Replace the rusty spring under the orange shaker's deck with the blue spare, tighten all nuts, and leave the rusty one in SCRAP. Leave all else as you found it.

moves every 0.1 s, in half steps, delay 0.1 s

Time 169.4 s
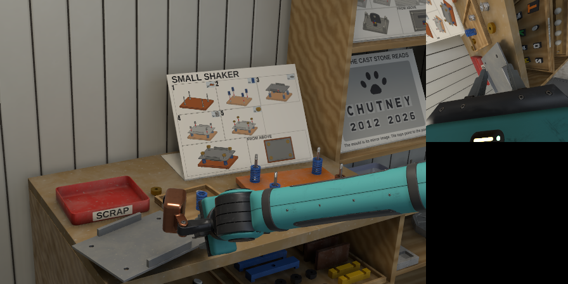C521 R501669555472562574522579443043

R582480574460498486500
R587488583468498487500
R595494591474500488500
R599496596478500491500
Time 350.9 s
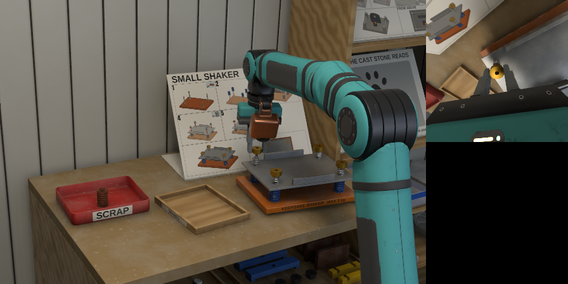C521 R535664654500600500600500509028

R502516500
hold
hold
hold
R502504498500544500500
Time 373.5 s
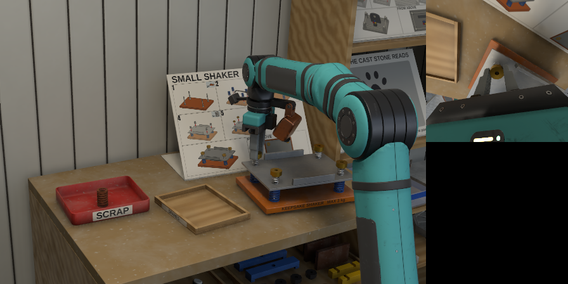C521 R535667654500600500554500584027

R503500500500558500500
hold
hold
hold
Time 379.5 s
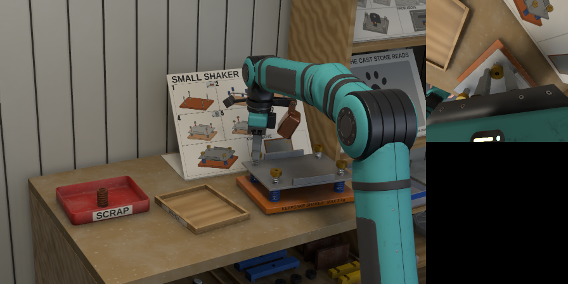C521 R535667654500600500515500599027

hold
hold
hold
R502486500
R504468497
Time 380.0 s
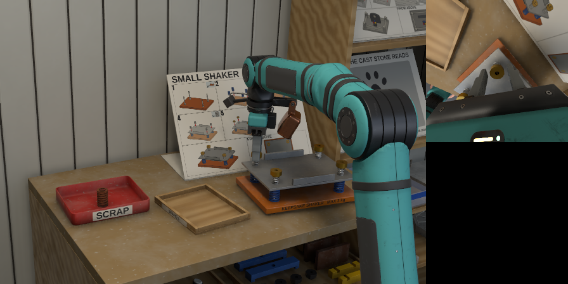C521 R535667654500600500515500599043

R509438480
R516414459500500500537
R524396434
R532390416
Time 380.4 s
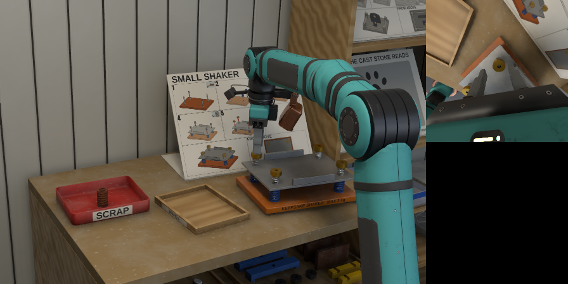C521 R535659652500600500515500599058

R534390406
R536392405
R530408418
R524428436
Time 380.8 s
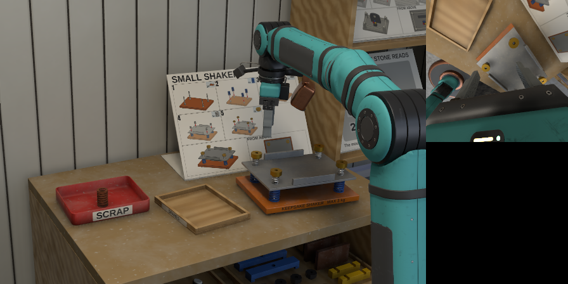C521 R540640637500600500515500599080

R516458461
hold
hold
hold
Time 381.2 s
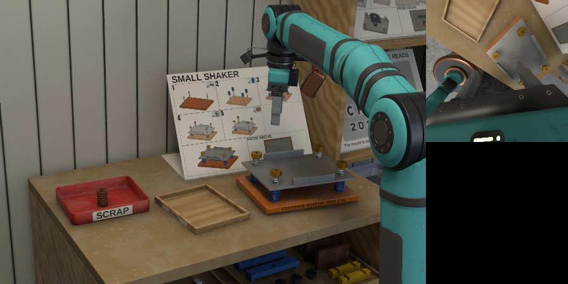C521 R543630628500600500515500599080

hold
hold
hold
hold
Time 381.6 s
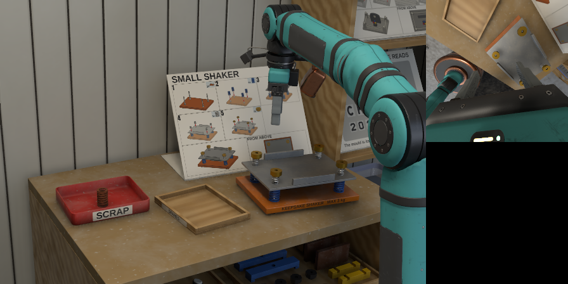C521 R543630628500600500515500599080

hold
hold
hold
hold
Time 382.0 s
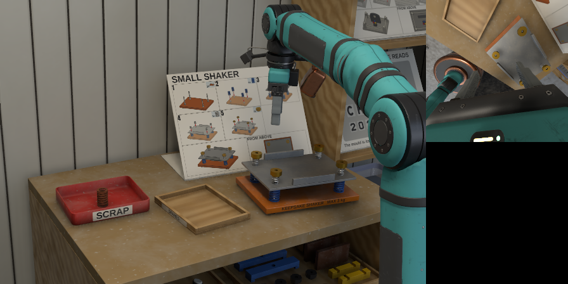C521 R543630628500600500515500599080

done
